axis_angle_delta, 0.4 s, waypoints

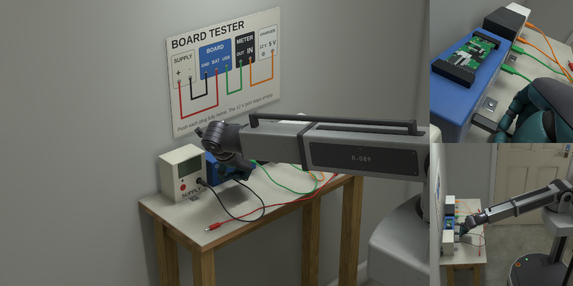R 729 35 33, 31 7 -95, -9 -99 -11, 0, tips 17 38 104, 19 56 104, 7 37 87, -8 31 79, -18 32 70. Base. Camera -550 1185 1041, 67 -58 -46, -67 -74 -4

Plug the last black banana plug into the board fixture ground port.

position: 0.2 0.0 -0.1; thumb: 0.1 0.8 -0.5; index: 0.2 -0.9 -0.6; middle: 0.0 -0.1 -0.3; ring: 0.0 -0.1 -0.4; little: 0.1 -0.1 -0.4
base: 0.0 0.0 0.0
